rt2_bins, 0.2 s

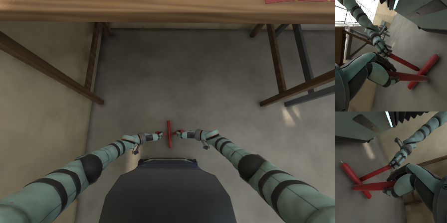R 390 -82 172, 33 32 -89, -12 95 30, 17, tips 12 25 104, 18 54 105, 3 55 105. L 377 58 164, 32 -30 -90, -4 95 -32, 14, tips 12 -24 104, 18 -49 104, 2 -53 105. Base. Head 0 46. Camera 325 0 1014, 23 0 -97, 0 -100 0

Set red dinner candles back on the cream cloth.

0 128 129 128 128 128 128 250 128 128 128 128 128 128 128 128 128 128 127 128 128 128 128 254 128 128 128 128 128 128 128 128 128 128 128 128 128 128
